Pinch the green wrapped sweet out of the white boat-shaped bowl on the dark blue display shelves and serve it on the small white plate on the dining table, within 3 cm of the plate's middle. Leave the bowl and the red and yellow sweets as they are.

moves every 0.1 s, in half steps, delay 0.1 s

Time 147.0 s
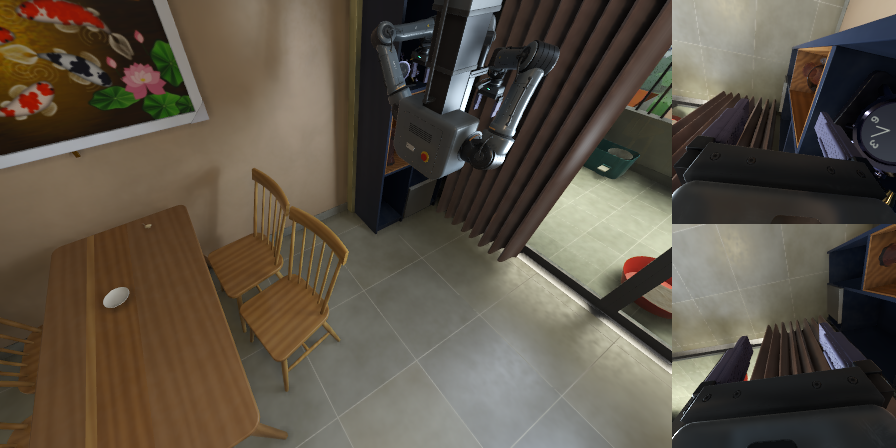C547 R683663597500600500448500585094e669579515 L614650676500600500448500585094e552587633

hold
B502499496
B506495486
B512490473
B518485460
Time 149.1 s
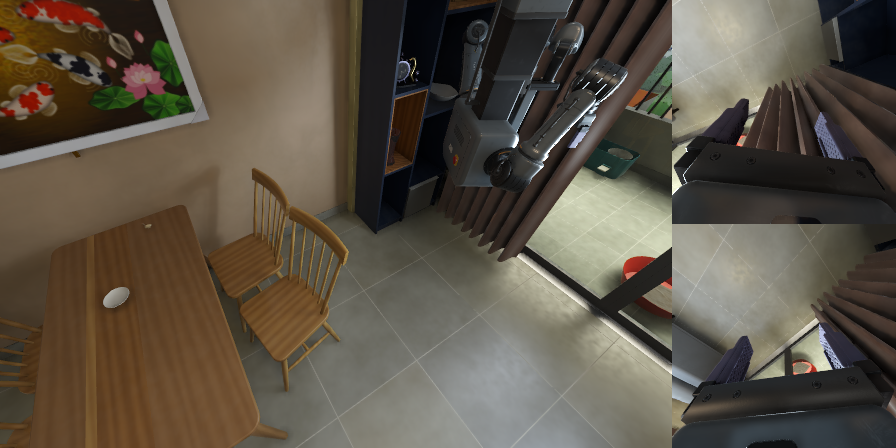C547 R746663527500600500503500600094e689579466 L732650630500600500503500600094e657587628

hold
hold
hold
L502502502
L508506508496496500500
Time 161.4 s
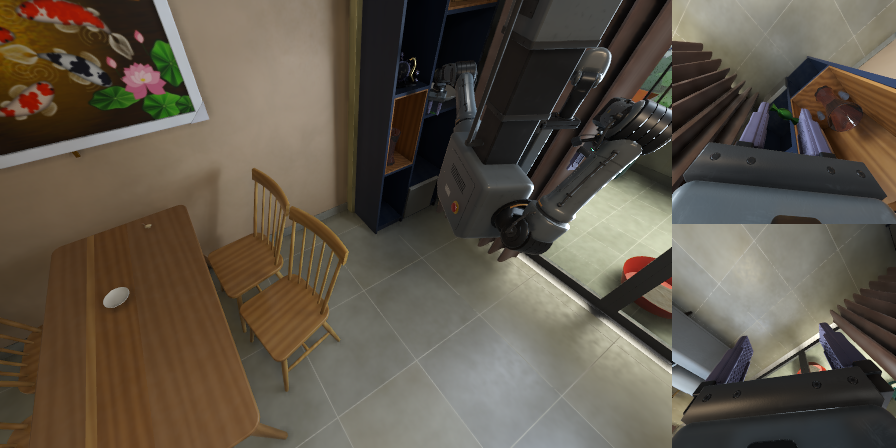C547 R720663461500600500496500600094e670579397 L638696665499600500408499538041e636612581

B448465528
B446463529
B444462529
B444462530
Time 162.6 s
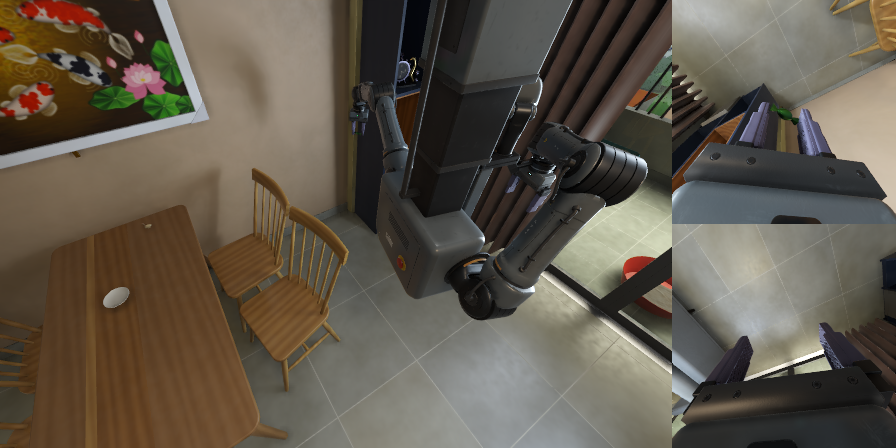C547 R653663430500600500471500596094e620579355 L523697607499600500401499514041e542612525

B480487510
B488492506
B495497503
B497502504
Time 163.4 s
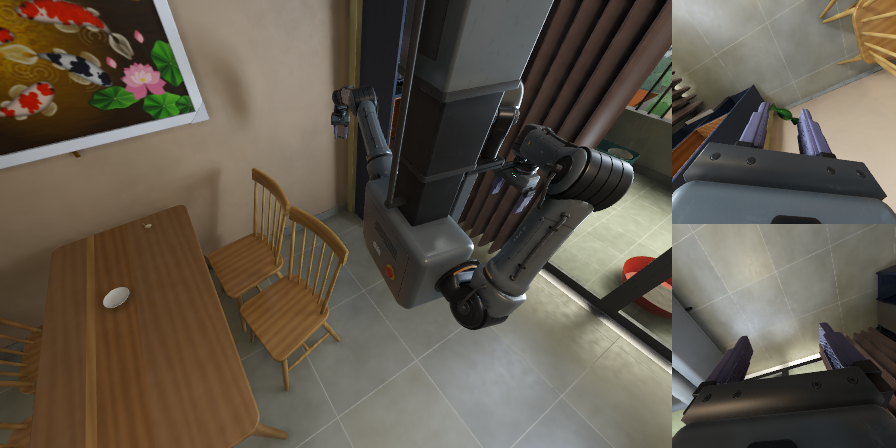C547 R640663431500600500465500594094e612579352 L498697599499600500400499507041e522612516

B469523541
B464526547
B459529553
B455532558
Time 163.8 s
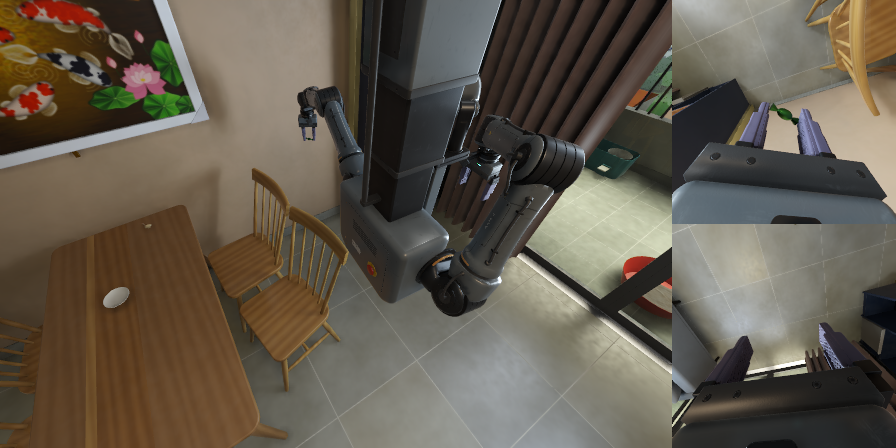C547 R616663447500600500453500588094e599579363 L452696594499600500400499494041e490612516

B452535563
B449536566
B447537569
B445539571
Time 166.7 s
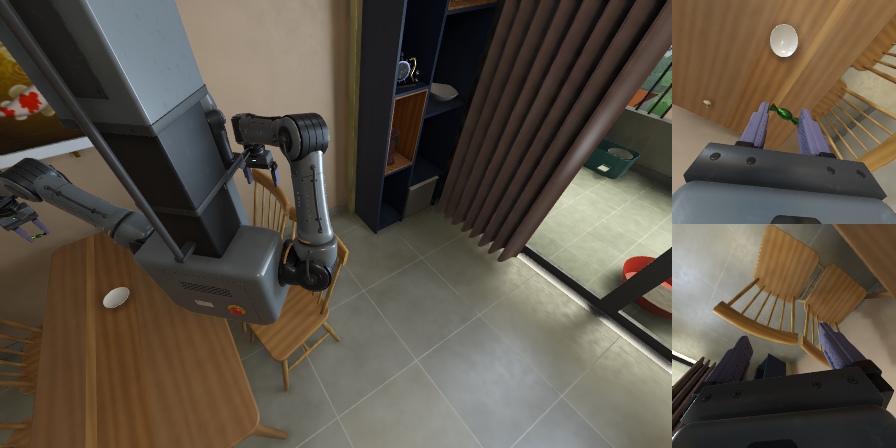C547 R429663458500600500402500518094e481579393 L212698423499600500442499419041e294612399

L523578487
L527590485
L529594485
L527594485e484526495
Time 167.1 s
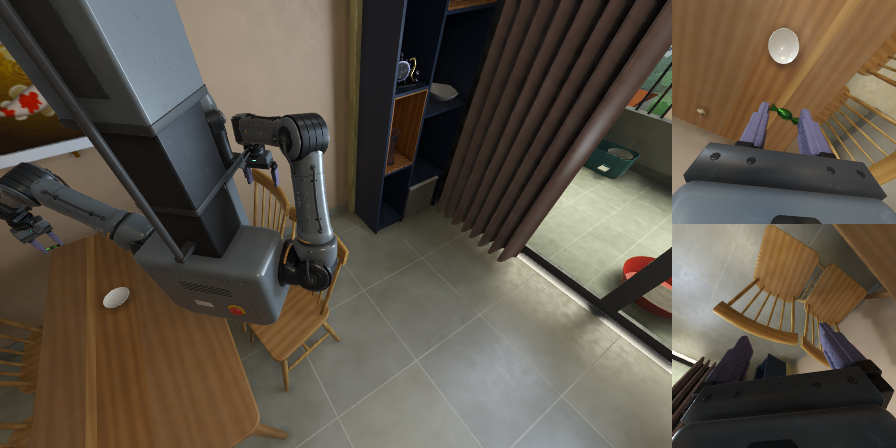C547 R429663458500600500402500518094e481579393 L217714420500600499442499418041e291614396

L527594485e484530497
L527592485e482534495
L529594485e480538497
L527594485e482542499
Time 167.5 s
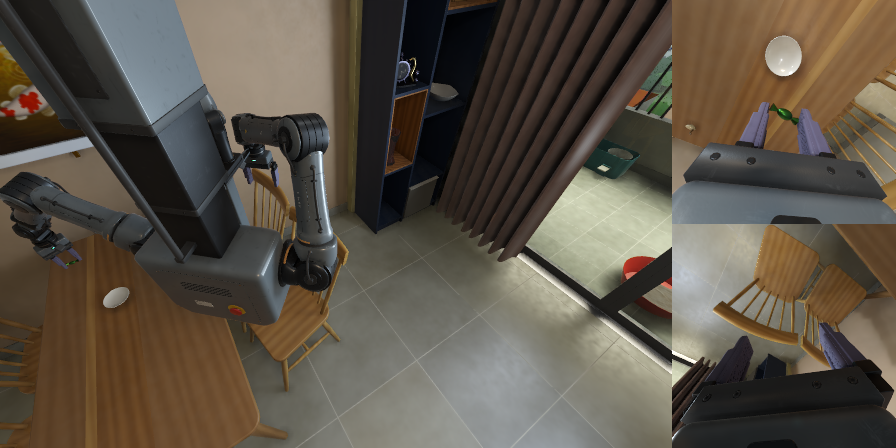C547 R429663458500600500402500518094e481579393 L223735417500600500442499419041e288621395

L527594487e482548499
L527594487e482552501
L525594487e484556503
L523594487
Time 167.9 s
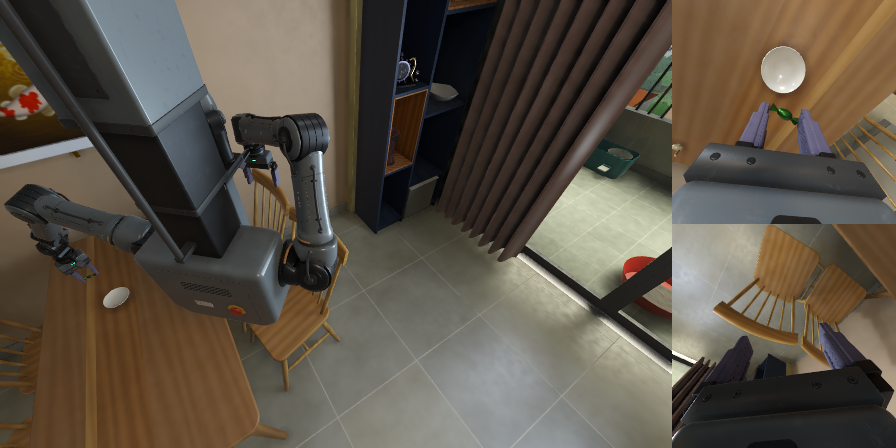C547 R429663458500600500402500518094e481579393 L229757414500600500442499419041e283632395

L523594489
L518592491
L514586493
L508566496502500500500
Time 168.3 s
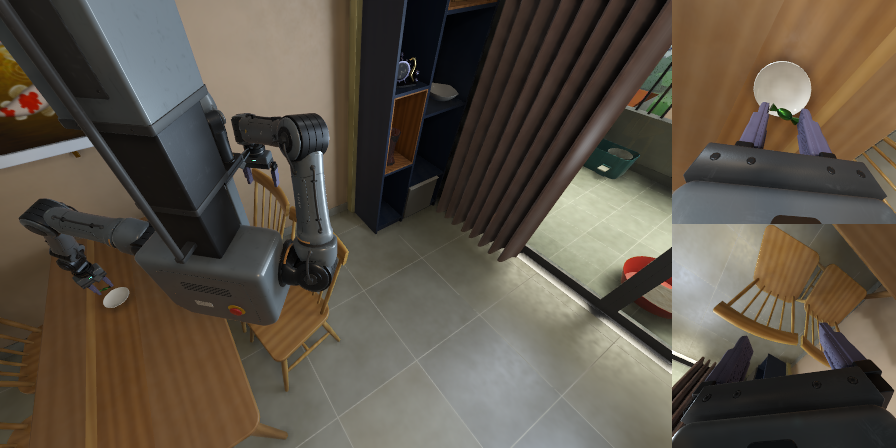C547 R429663458500600500402500518094e481579393 L234778412500600499442499418041e280647396

L502544498
L498520500500500500500
hold
L500500500
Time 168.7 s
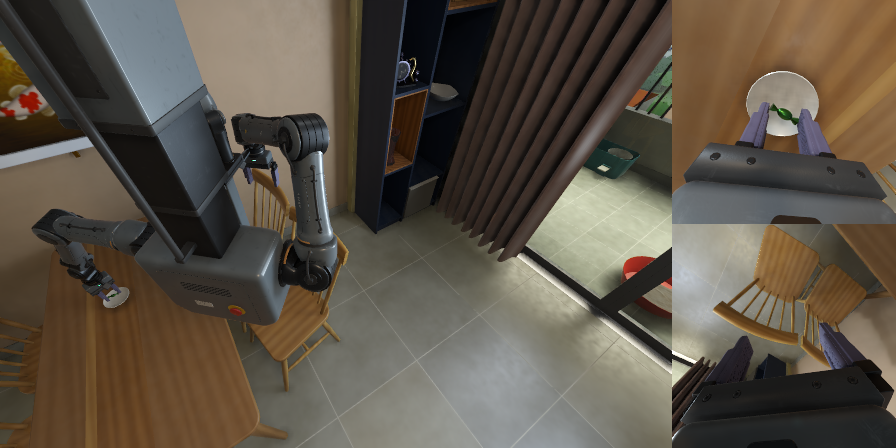C547 R429663458500600500402500518094e481579393 L235789411500600500442500419041e280656397

hold
hold
hold
L498514502
L498530502
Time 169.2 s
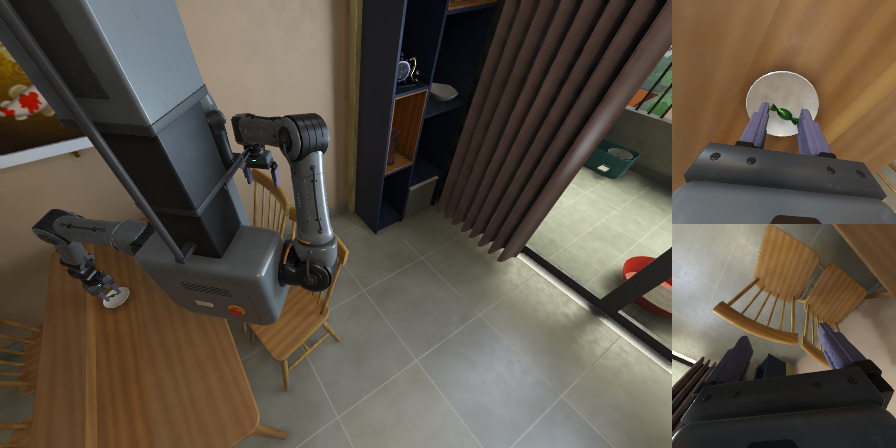C547 R429663458500600500402500518094e481579393 L235789411500600500442500419041e280656397

L502534502
L500528500
L498520500
L498516500
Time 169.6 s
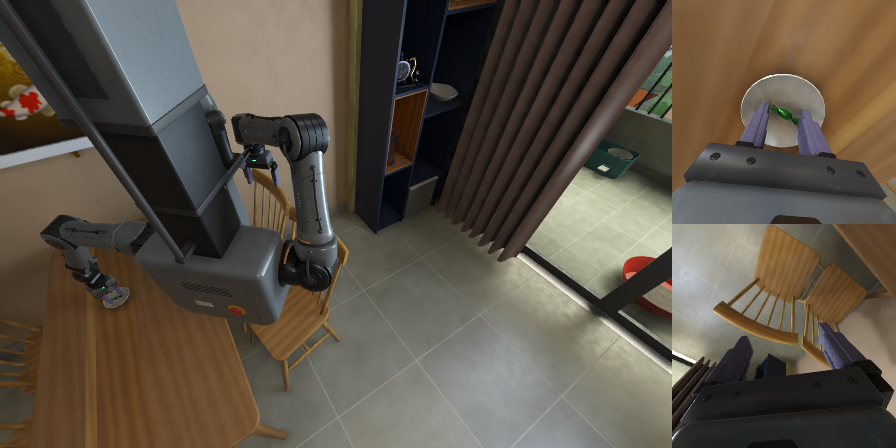C547 R429663458500600500402500518094e481579393 L235796411500600500442500419041e280663397

L500510500
hold
hold
L500500500500500500507
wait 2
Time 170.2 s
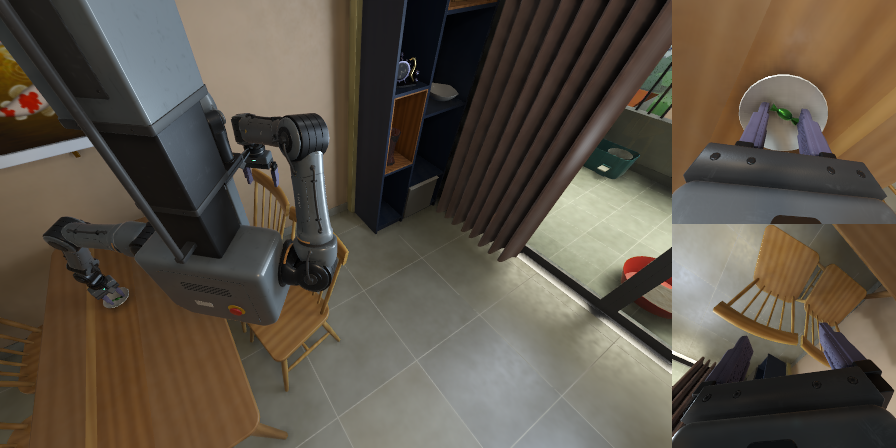C547 R429663458500600500402500518094e481579393 L235797411500600500442500419041e281666398

hold
L500494500
L500486500
L500468500
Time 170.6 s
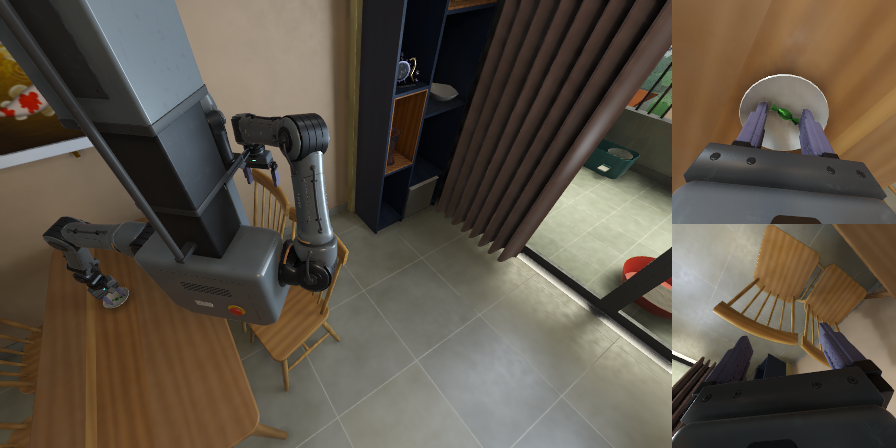C547 R429663458500600500402500518094e481579393 L235797411500600500442500419046e281665398

L502450500
L506434498
L518424495
L530420494500500500540
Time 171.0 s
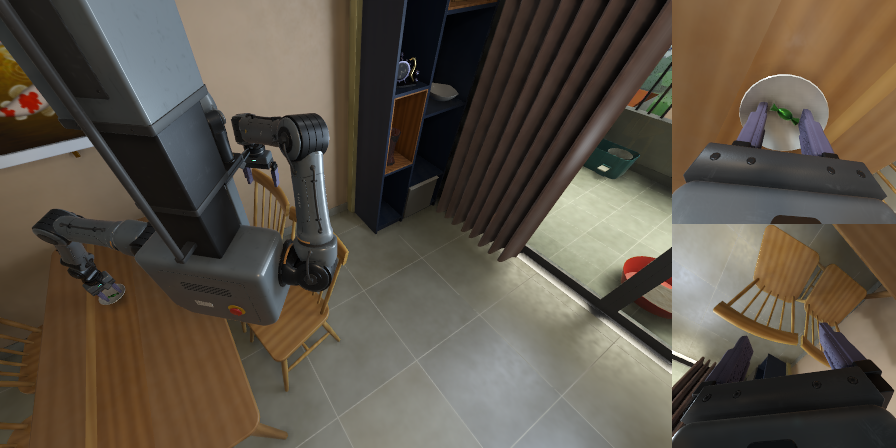C547 R429663458500600500402500518094e481579393 L236787411500600500442500419045e280654397

L536426492500500500540
L534440494500500500540
L524458495500500500540
L514476497500500498540
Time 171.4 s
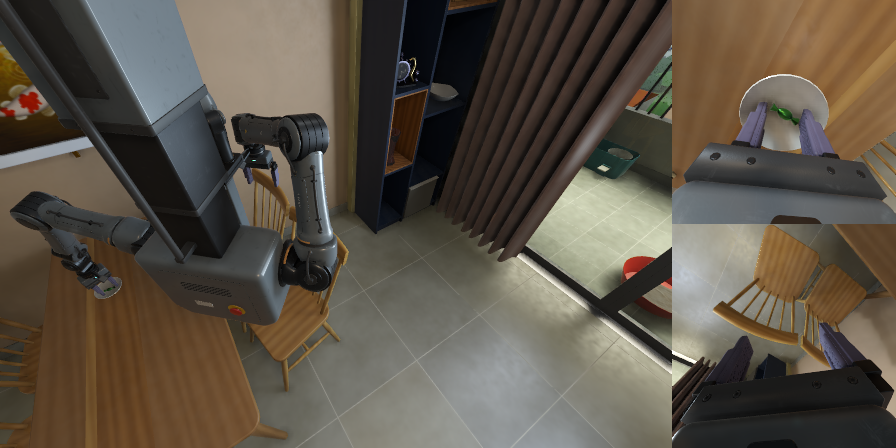C547 R429663458500600500402500518094e481579393 L243771410499600500442500419048e282635395

L504490498500500498540
L500498500500500500540
L500500500500500500540
L500500500500500500540
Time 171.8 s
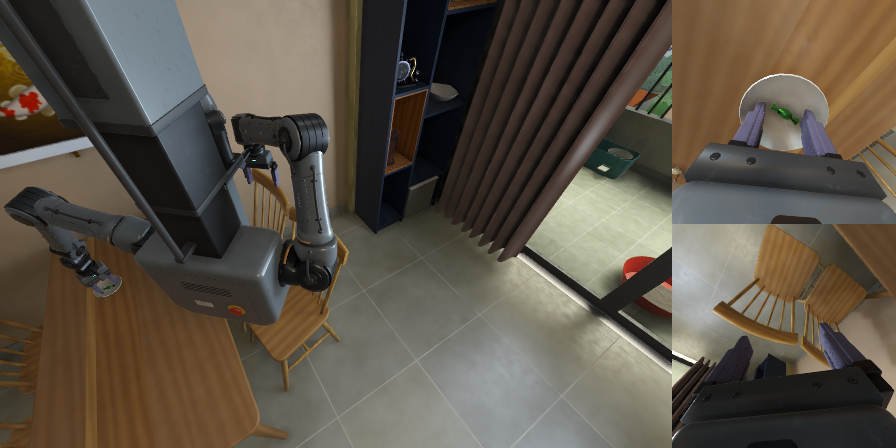C547 R429663458500600500402500518094e481579393 L244768409499600500442500419051e283632394

L500500500500500500540
L500500500500500500540
L500500500500500500540
L500498500500500500540
L500498500500500500540
L498500500500500500540
L498500500500500500540
L500498500500500500540
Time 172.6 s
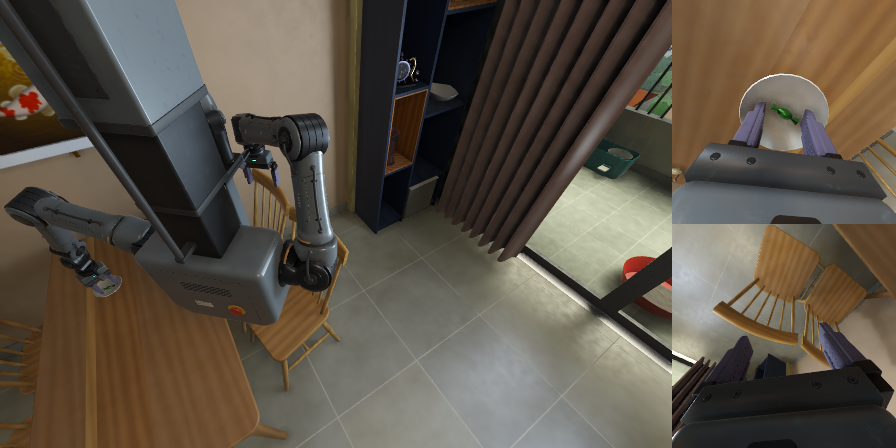C547 R429663458500600500402500518094e481579393 L244768409500600500442500419051e283632394

L500498500500500500540
L500500500500500500540
L500500500500500500540
L500500500500500500540
L500500500500500500540
L500498500500500500540
L500498500500500500540
L500500500500500500540
L500500500500500500540
L500500500500500500540
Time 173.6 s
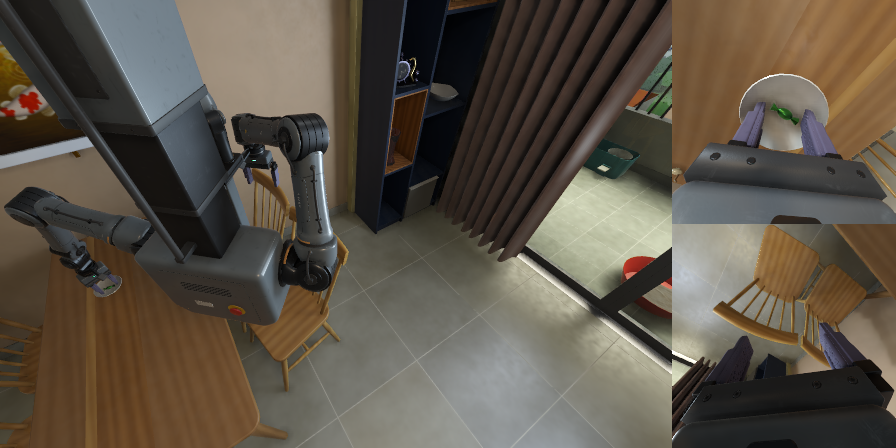C547 R429663458500600500402500518094e481579393 L245768409500600500442500419051e283632394

L500498500500500500540
L500498500500500500540
L500500500500500500540
L500500500500500500540
L498500500500500500540
L498498500500500500540
L500498500500500500540
L500500500500500500540
L500500500500500500540
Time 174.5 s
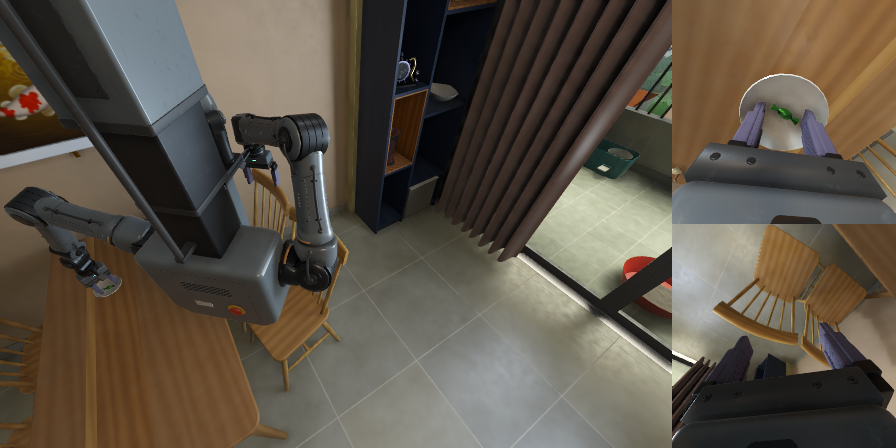C547 R429663458500600500402500518094e481579393 L244768409500600500442500419051e283632394

L500500500500500500540
L500498500500500500540
L500498500500500500540
L500500500500500500540
L500500500500500500540
L500500500500500500540
L500498500500500500540
L500498500500500500540
L500500500500500500540
L500500500500500500540
L500500500500500500540
L500498500500500500540
L500498500500500500540
L498500500500500500540
L494508502500500500540
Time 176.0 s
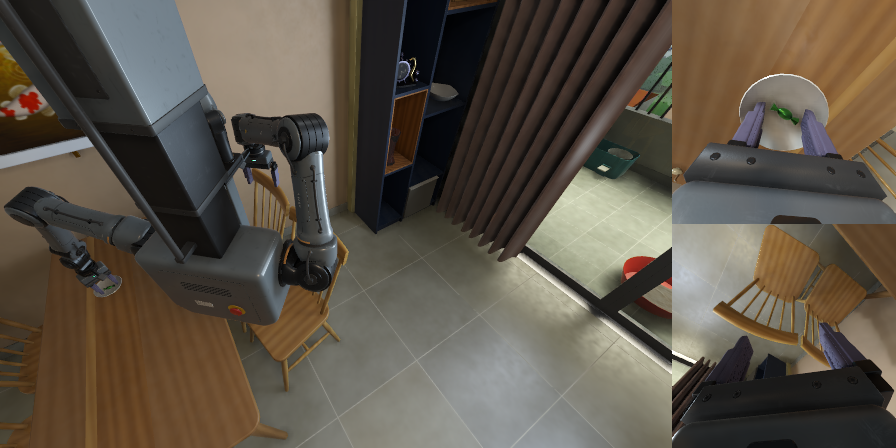C547 R429663458500600500402500518094e481579393 L245768409500600500442500419052e283632394

L490520503500500500540
L484534505500500500540
L478546505500500500540
L476552507500500500540
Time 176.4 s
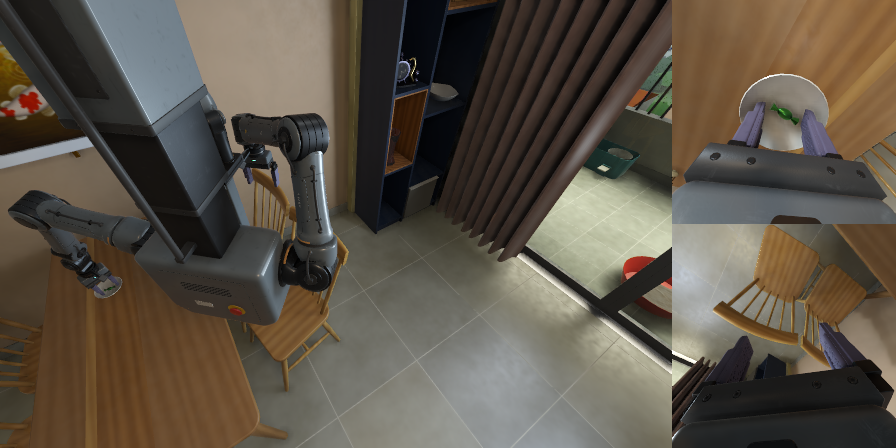C547 R429663458500600500402500518094e481579393 L242772410500600500442500419052e282637395

L474552507500500500540
L476554507500500500540
L480556505500500502540
L488554503500500502540
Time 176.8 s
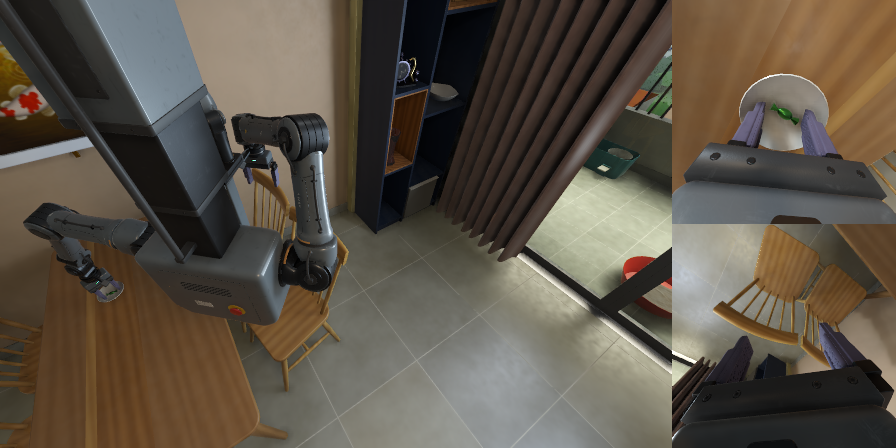C547 R429663458500600500402500518094e481579393 L237784411500600500442500419052e280651396

L492548502500500500540
L494536502500500500540
L498522500500500502540
L500514500500500502540
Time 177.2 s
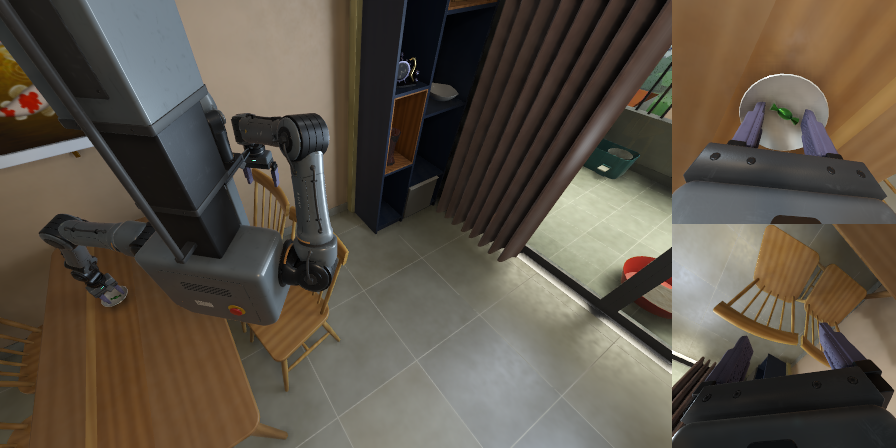C547 R429663458500600500402500518094e481579393 L235795412500600500442500419052e280663397

L500512500500500500540
L500510500500500500540
L500504500500500500540
L500504500500500500540
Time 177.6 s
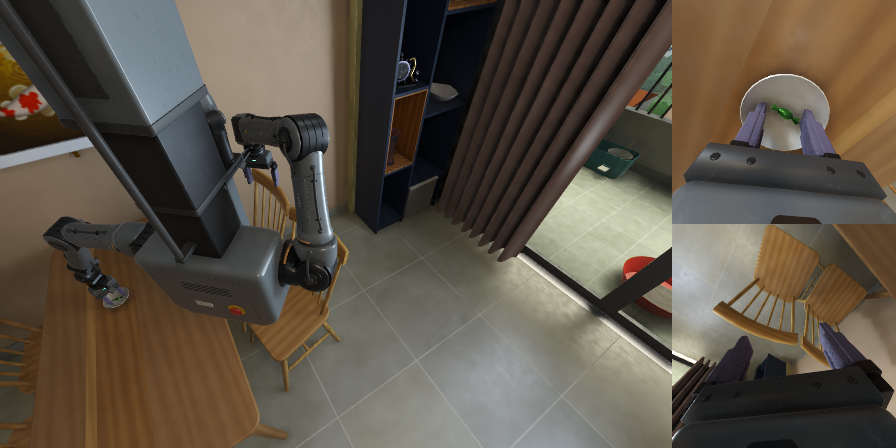C547 R429663458500600500402500518094e481579393 L235797412500600500442500419049e281665398

L502504500500500500540
L502502500500500500540
L502502500500500500540
L502502500500500500540
L502502500500500500540
L502502500500500500540
L502502500500500500540
L502502500500500500540
L502502500500500502540
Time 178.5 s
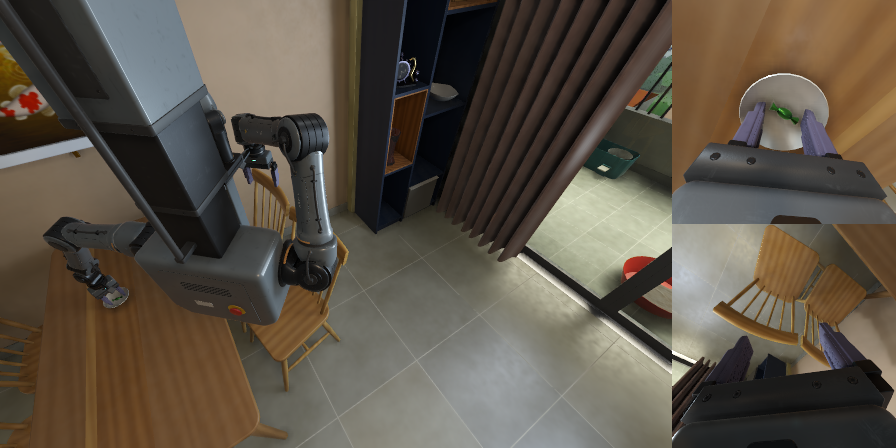C547 R429663458500600500402500518094e481579393 L234797412500600500442500419051e281666398

L502502500500500500540
L502504500500500500540
L500502500500500500540
L500502500500500500497
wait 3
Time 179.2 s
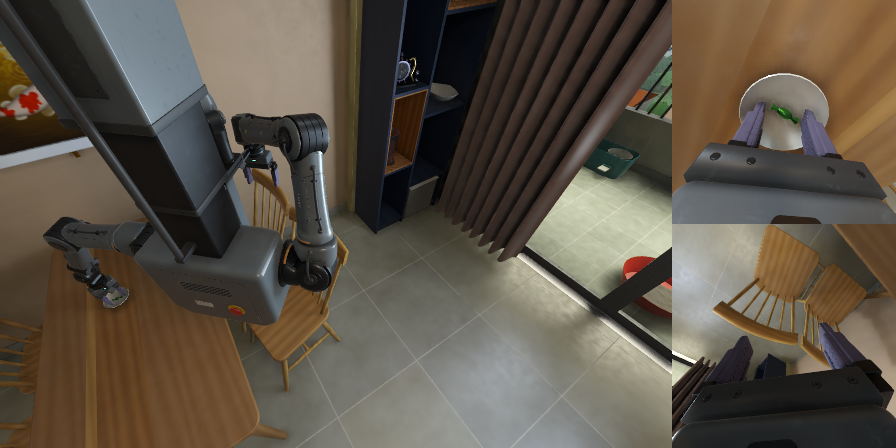C547 R429663458500600500402500518094e481579393 L234797412500600500442500419051e281666398

hold
L502504500500500500497
hold
hold
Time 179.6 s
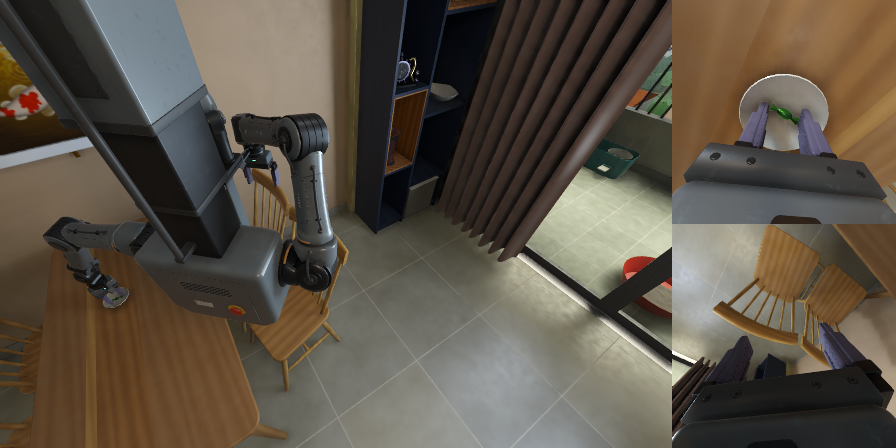C547 R429663458500600500402500518094e481579393 L234797412500600500442500419043e281666398

L502502500
L502500500
L502496500
L500490500
L498484500
L500480500
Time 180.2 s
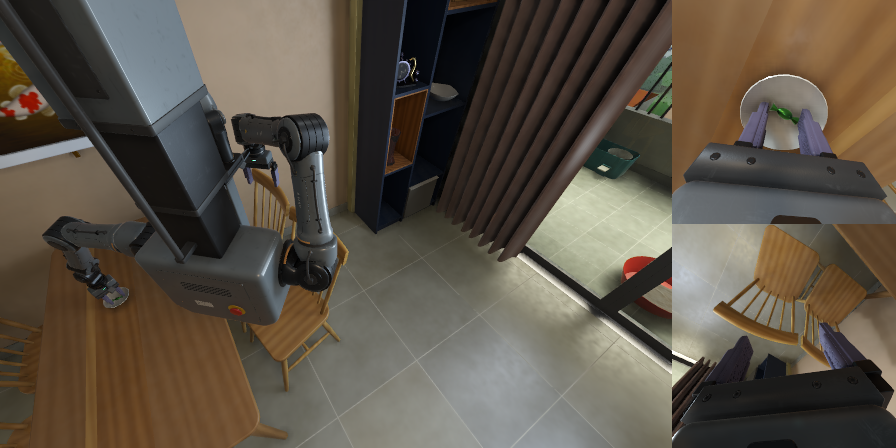C547 R429663458500600500402500518094e481579393 L235796412500600500442500419043e280665398

L502478500
L500484500
hold
hold
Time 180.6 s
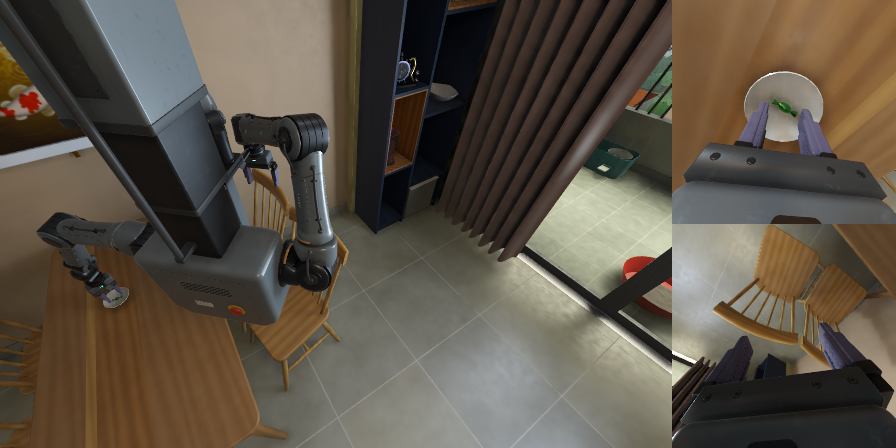C547 R429663458500600500402500518094e481579393 L235792412500600500442500419043e280660397

L500484500
L502464500500500500540
L510440499500500500540
L520424495500500500540
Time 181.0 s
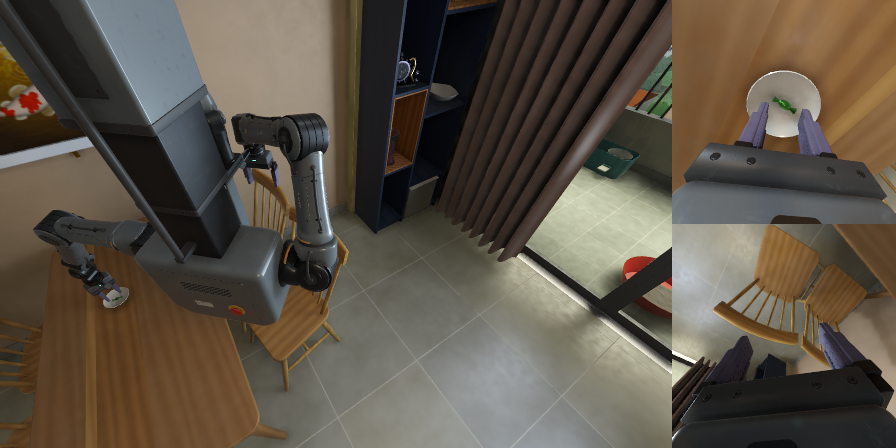C547 R429663458500600500402500518094e481579393 L235788412500600500442500419043e280656397

L532418492500500500540
L538424492500500500540
L532442492500500498540
L522464493498500498540
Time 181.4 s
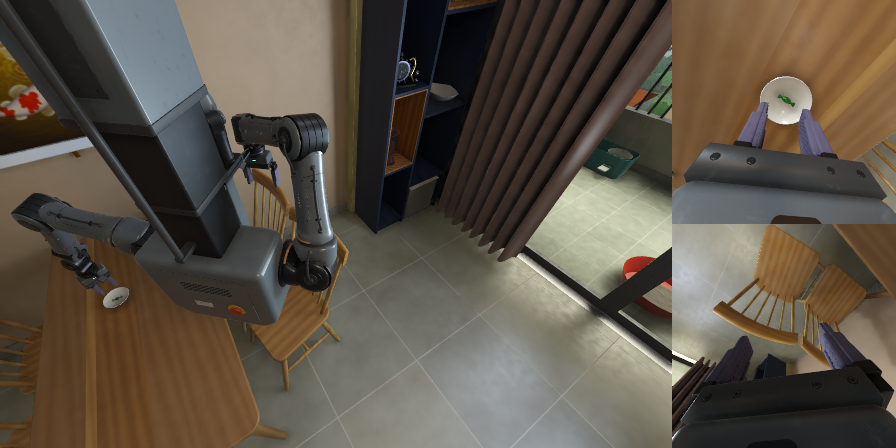C547 R429663458500600500402500518094e481579393 L241771410499600500442500419051e282636395

L512482497498500500528
hold
hold
hold
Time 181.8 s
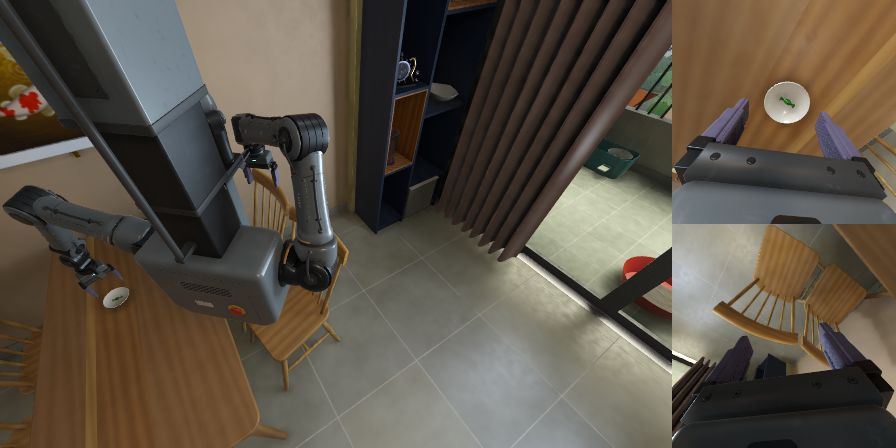C547 R429663458500600500402500518094e481579393 L244766409499600500442499419094e284631394

hold
hold
hold
hold
